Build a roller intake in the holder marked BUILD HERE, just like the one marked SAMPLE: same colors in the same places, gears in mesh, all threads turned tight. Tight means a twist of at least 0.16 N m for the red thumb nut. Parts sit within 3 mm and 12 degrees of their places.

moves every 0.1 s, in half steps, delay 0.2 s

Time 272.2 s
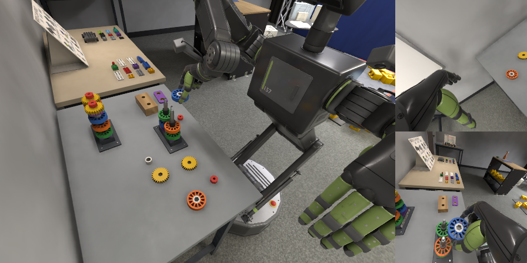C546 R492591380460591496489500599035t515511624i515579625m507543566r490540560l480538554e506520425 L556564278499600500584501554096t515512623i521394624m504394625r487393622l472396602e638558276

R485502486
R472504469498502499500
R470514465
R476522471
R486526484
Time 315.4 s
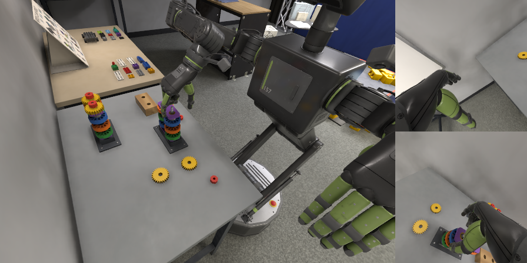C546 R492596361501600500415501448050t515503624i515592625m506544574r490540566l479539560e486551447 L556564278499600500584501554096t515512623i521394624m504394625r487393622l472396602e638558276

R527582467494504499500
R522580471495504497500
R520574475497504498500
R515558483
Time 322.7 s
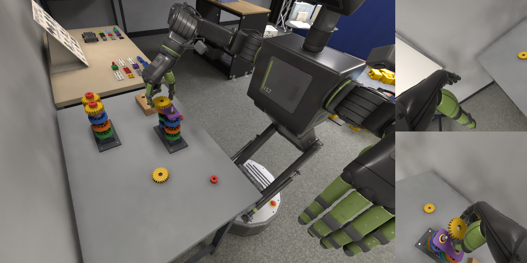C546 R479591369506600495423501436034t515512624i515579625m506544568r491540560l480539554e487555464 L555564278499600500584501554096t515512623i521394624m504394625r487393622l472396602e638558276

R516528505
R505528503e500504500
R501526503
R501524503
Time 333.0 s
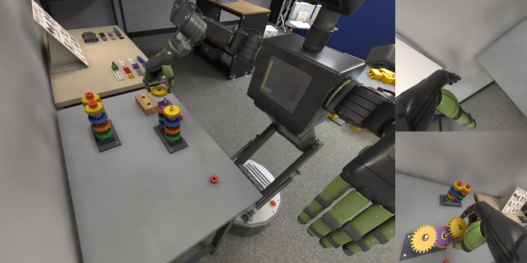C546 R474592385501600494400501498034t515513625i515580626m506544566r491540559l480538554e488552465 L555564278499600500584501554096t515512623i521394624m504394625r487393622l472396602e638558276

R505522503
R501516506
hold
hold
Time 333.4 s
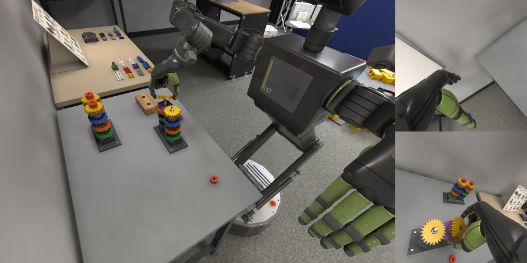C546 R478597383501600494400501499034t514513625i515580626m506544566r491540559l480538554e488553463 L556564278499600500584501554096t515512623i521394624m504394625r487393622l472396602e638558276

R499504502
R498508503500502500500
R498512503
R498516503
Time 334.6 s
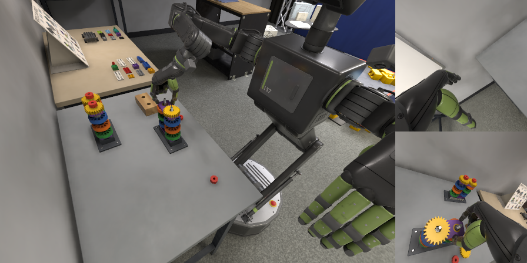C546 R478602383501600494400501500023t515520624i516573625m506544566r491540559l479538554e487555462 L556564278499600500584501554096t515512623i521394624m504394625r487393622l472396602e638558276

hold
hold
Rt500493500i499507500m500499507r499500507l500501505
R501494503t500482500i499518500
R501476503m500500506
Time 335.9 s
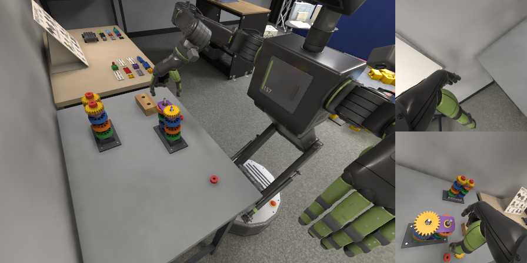C546 R478599391501600494400501491049t515503625i515591625m506544574r490540566l478539559e489555471 L556564278499600500584501554096t515512623i521394624m504394625r487393622l472396602e638558276

R505574571500476500500
R504574566499476502500
R504570559499478502500
R505558545498484499500
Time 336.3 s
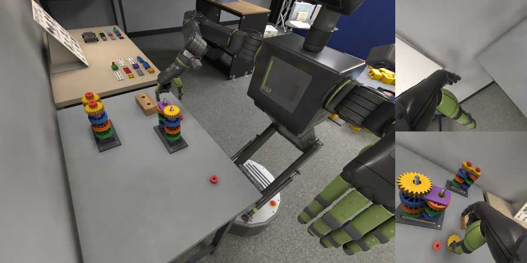C546 R479616407502600494404501472049t515503625i515591625m506544574r490540566l478539559e499567492 L555564278499600500584501554096t515512623i521394624m504394625r487393622l472396602e638558276

R506544529498490499500
R502528515500494500500
R500516504
R499506502
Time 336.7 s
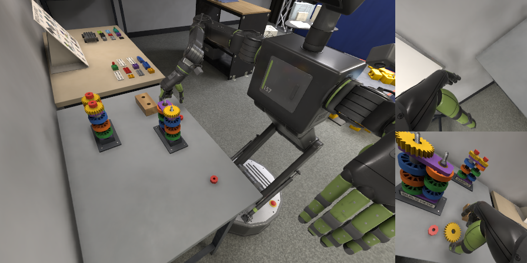C546 R480628415503600493408500461049t515503625i515591625m506544574r490540566l478539559e510573504 L556563279499600500584501554096t515512623i521394624m504394625r487393622l472396602e638558276

hold
hold
hold
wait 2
R499498497
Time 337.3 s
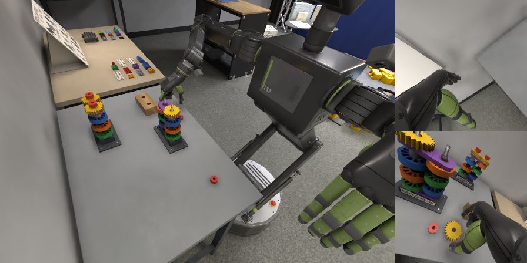C546 R480629416503600494408500461049t515503625i515591625m506544574r490540566l478539559e511573505 L556564278499600500584501554096t515512623i521394624m504394625r487393622l472396602e638558276

hold
hold
hold
R501516503500502500500
R501534503
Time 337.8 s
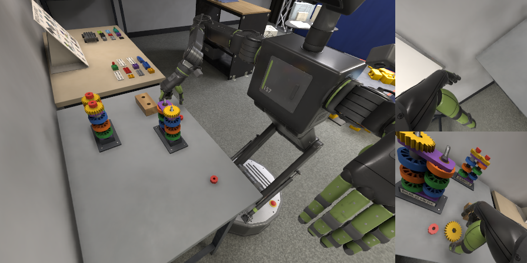C546 R480629415503600494408500461049t515503625i515591625m506544574r490540566l478539559e511573505 L556564278499600500584501554096t515512623i521394624m504394625r487393622l472396602e638558276

R499538502
R500534500
R501524498
R503514499
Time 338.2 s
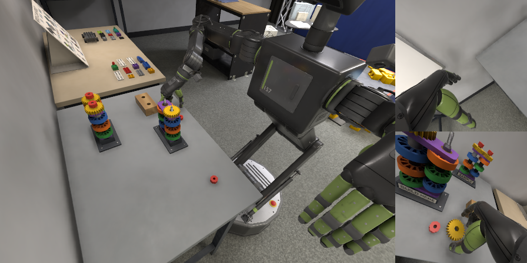C546 R480635416503600494408501462049t515503625i515591625m506544574r490540566l478539559e510574504 L556564278499600500584501554096t515512623i521394624m504394625r487393622l472396602e638558276

hold
hold
R499500502
hold
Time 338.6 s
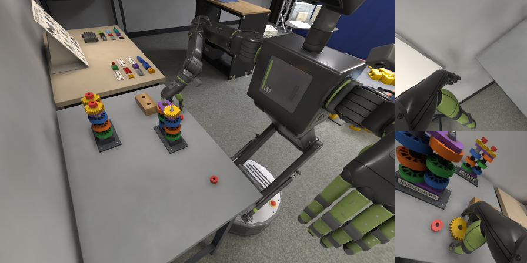C546 R480639415503600494408501462049t515503624i515591625m506544574r490540566l478539559e510575504 L556564278499600500584501554096t515512623i521394624m504394625r487393622l472396602e638558276

Rt500504500i500494500
R500498500
R500496500i500494500
Rt500504500i500494500
Rt500504500i500494500
Rt500504500i500494500
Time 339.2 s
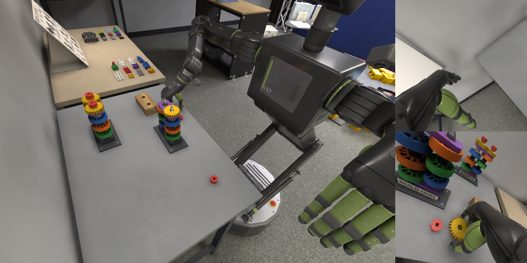C546 R480639416503600494408501462043t515506624i515585625m506544574r490540566l478539559e510575504 L556564278499600500584501554096t515512623i521394624m504394625r487393622l472396602e638558276

Rt500504500i500495500
Rt500504500i500499500
Rt500503500i500497500m500500499
Rt501507500i501492500m500500497r500500497l501500498
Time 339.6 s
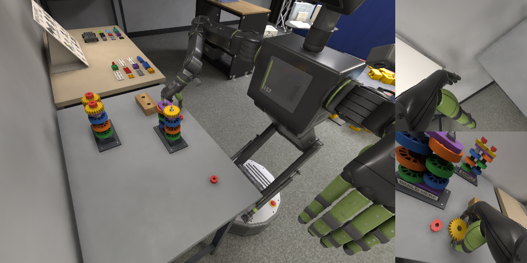C546 R480639415503600494408500462037t515510624i515579625m506544574r490540566l478539559e510575504 L556564278499600500584501554096t515512623i521394624m504394625r487393622l472396602e638558276

hold
Rt500509499i501490499m500500497r500500497l501501497
Rt500510499m500500497r500500497
Rm500500497r500500497l501500498
Rm500500497r500500497l500500498
Rm500500497l501499499
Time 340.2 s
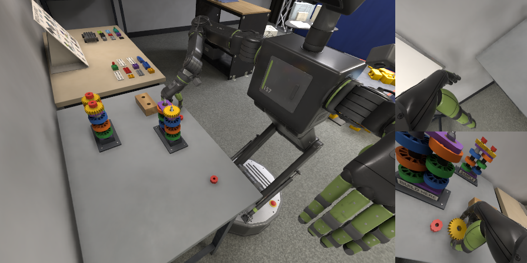C546 R480639415503600494408500462035t515510624i515577625m506544570r490540562l479540556e510575504 L556564278499600500584501554096t515512623i521394624m504394625r487393622l472396602e638558276

hold
Rl501499499
hold
Rl501499500
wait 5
R500478496
R499454490498502499500
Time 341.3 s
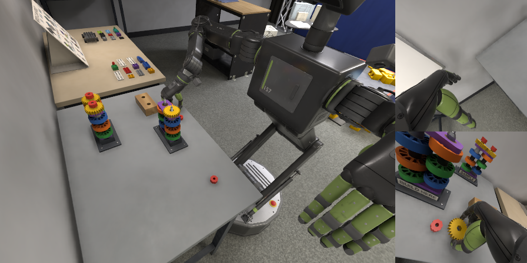C546 R480639415503600494408500462035t515511624i515577625m506544566r490540560l480538554e510575504 L556564278499600500584501554096t515512623i521394624m504394625r487393622l472396602e638558276

R498430480
R497414475500504500500
R496406469e469470470 Le500502500
R493404465500504500500
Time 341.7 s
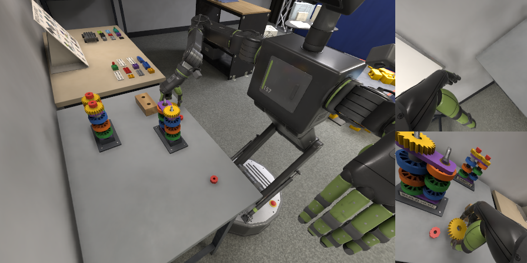C546 R479627412503600493407500463035t515511624i515578625m506544566r490540560l480538554e508573503 L556564278499600500584501554096t515512623i521394624m504394625r487393622l472396602e638558276

R491402464500506500500
R494404461501506498500
R493412454
R491424450500504500500
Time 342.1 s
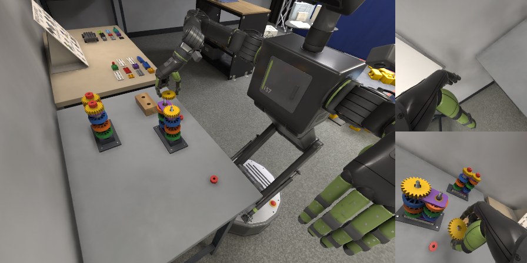C546 R478606405503600493406501467035t515511624i515578625m506544566r490540560l480538554e502566495 L556564278499600500584501554096t515512623i521394624m504394625r487393622l472396602e638558276

R492446453
R493466458502504501500
R495484474
R498492485
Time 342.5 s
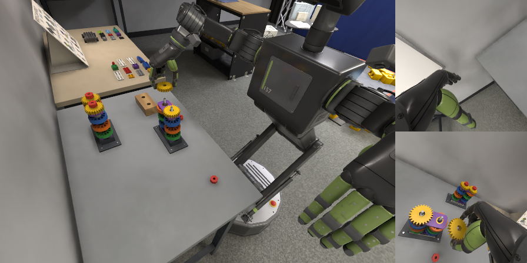C546 R476592394503600493405501469035t515511624i515578625m506544566r490540560l480538554e494558483 L555564278499600500584501554096t515512623i521394624m504394625r487393622l472396602e638558276

hold
R500498500
hold
hold
hold
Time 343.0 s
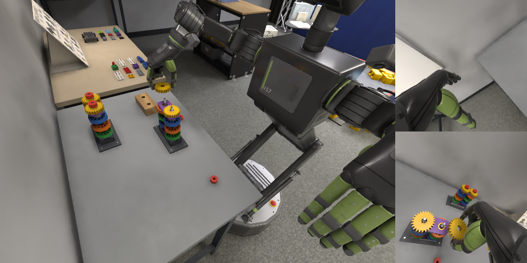C546 R475591390503600494405501470035t515511624i515578625m506544566r490540560l480538554e492556477 L555564278499600500584501554096t515512623i521394624m504394625r487393622l472396602e638558276

hold
R502498504
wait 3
R506500483500496500500e496490488
R513502463499494502500
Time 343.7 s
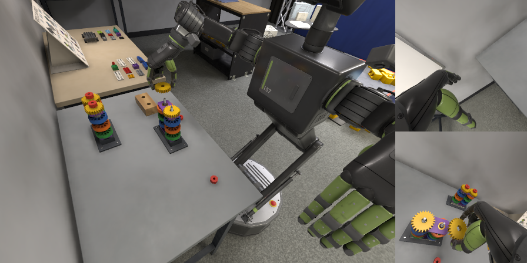C546 R475591391503600494405501470035t515511624i515578625m506544566r490540560l480538554e492556478 L555564278499600500584501554096t515512623i521394624m504394625r487393622l472396602e638558276

R513506459499494502500
R511512467500496500500
R506514483
R502516497
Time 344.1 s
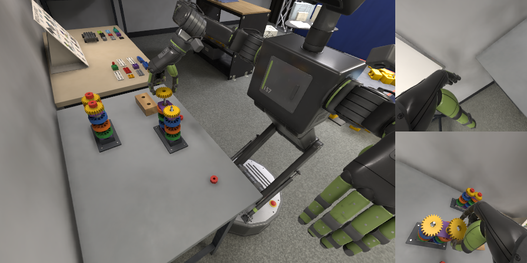C546 R477592383502600494406500466035t515511624i515578625m506544566r490540560l480538554e490554472 L556564278499600500584501554096t515512623i521394624m504394625r487393622l472396602e638558276

R500518504
R500518507
R501510506
R500502504
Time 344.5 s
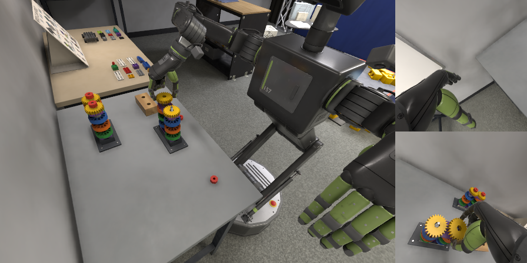C546 R477596382503600494406500466035t515511624i515578625m506544566r490540560l480538554e489555470 L556564278499600500584501554096t515512623i521394624m504394625r487393622l472396602e638558276

hold
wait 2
R502498501
R502502501500498500500
R502508501
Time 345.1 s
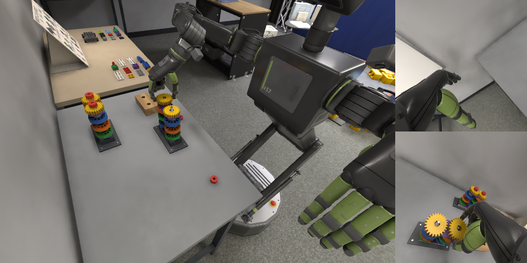C546 R477597383503600494406500466035t515511624i515578625m506544566r490540560l480538554e489556471 L555564278499600500584501554096t515512623i521394624m504394625r487393622l472396602e638558276

R503508499
R504506498
R506506499
R503506502
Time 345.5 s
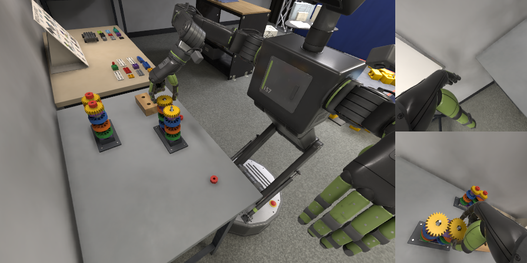C546 R477599382503600494406501465035t515511624i515578625m506544566r490540560l480538554e489557471 L555564278499600500584501554096t515512623i521394624m504394625r487393622l472396602e638558276

R502506504
R502508504
hold
hold
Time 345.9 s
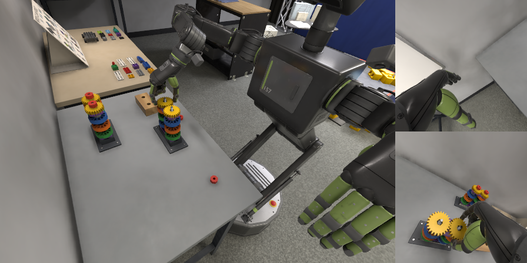C546 R478601382503600494406500465035t515511624i515578625m506544566r490540560l480538554e489557471 L555564278499600500584501554096t515512623i521394624m504394625r487393622l472396602e638558276

R502498501
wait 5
Rt500505500i500495500l500499500
Rt500499500i500499500l500500501
R501498503t500498500i500502500l500501500
Rt500496500i500504500l500501500
Rt500493500i500510500m500500502r500500502l500500501
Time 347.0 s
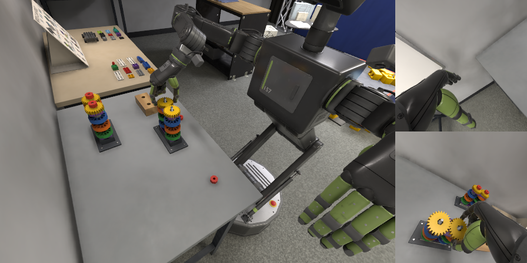C546 R478601382503600494406500465036t515509624i514578626m506544566r490540560l479538555e489558471 L556564278499600500584501554096t515512623i521394624m504394625r487393622l472396602e638558276

Rt500495500m500500505r500500503l500500503
Rt500499500i500505500m500500506r500501503
Rt500502500m500500505r500501503l500501503
R502484501m500500503r500500502l500500502
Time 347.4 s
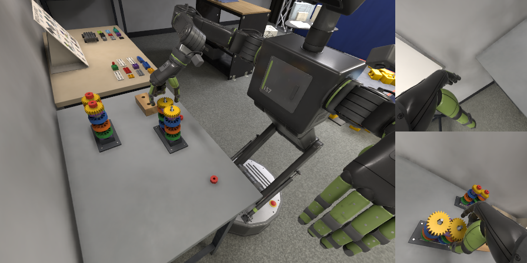C546 R478601382503600494406501465047t515504624i514588626m506543570r490540562l479539556e489558471 L555564278499600500584501554096t515512623i521394624m504394625r487393622l472396602e638558276

R502462501r500500502
R506448499m500500501r500500502l500500501
R511444490
R519454481
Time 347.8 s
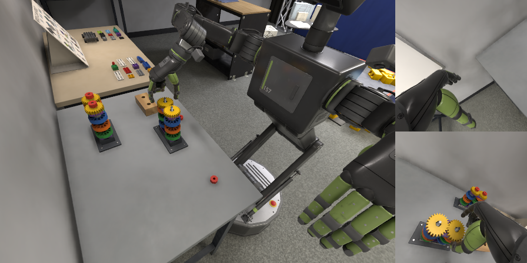C546 R478596382503600494406501465045t515506624i514588626m506543574r490540565l478539559e489556470 L555564278499600500584501554096t515512623i521394624m504394625r487393622l472396602e638558276

R526474474
R524488477
hold
R503498499500500500500
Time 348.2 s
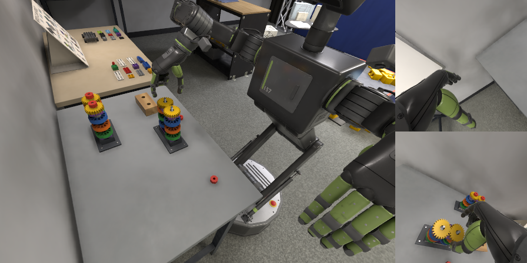C546 R482589377503600494406501465045t515506624i514588626m506543574r490540566l478539559e489551465 L556564278499600500584501554096t515512623i521394624m504394625r487393622l472396602e638558276

hold
hold
Ri501501500m500500501
Rt500496501i503505501m499501512
Rt500489500i505512500m499514535
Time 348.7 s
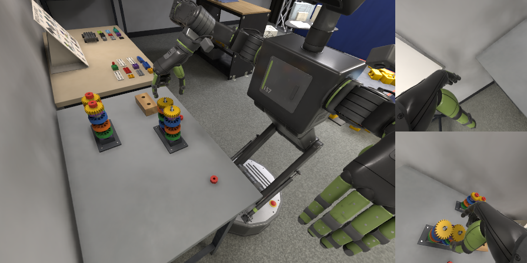C546 R483588376503600494406501465045t515506624i514588626m506543574r490540566l478539559e488551463 L556564278499600500584501554096t515512623i521394624m504394625r487393622l472396602e638558276

Rt500485499i506512500m499537547
Rt500486498i507512498m501558537
Rm501544518
Rm501528502
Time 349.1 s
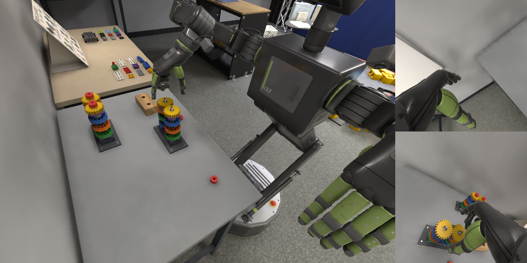C546 R483588376503600494406501465066t515496625i519599626m505555608r490540566l478539559e488551463 L556564278499600500584501554096t515512623i521394624m504394625r487393622l472396602e638558276

Rm501512499
Ri500502499
R508498495t500512501i500489500m500488500
R521500480m500488500
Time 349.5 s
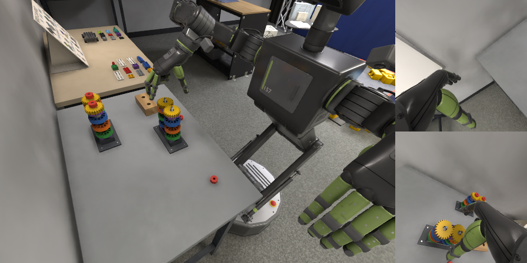C546 R483588376503600494406501465096t515488623i524604625m506603625r490540566l478539559e488551463 L555564278499600500584501554096t515512623i521394624m504394625r487393622l472396602e638558276

R537504462502496501500t500515501i500490500m500488500
R551512444502492501500t500512500i500490499m500488500
R559520435502492501500t500513500i500488500m500488500e495486420
R562530433502492501500t500513500i500488500m500488500e500488413
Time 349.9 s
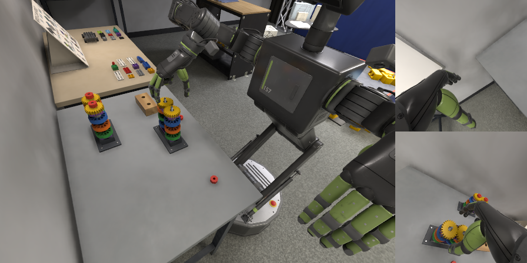C546 R487589372503600495407501464078t515500624i524593625m506593625r490540566l478539559e488549457 L555564278499600500584501554096t515512623i521394624m504394625r487393622l472396602e638558276

R561540434502490501500t500506500
R559548438502490501500t500504500i500498500m500498500r500500499
R555554440502492501500t500502500i500496500m500496500r500499500
R552560443502492501500t500503500i500496500m500496500
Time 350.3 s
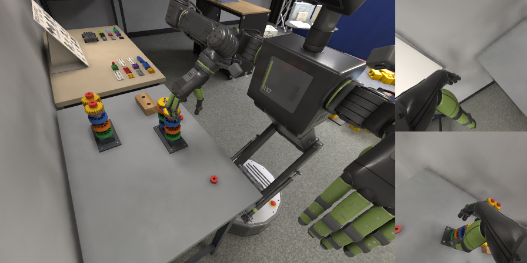C546 R500596357502600497409501458050t515514624i524580625m506580625r490540566l478539559e487547438 L556564278499600500584501554096t515512623i521394624m504394625r487393622l472396602e638558276

R550564446502490501500t500499500i500499500m500499500r500500501
R550566449502490501500t500505500i500498500m500498500r500501499
R546564451500490500500t500502500r500501500
R542564455500490500500t500504500i500497500m500497500
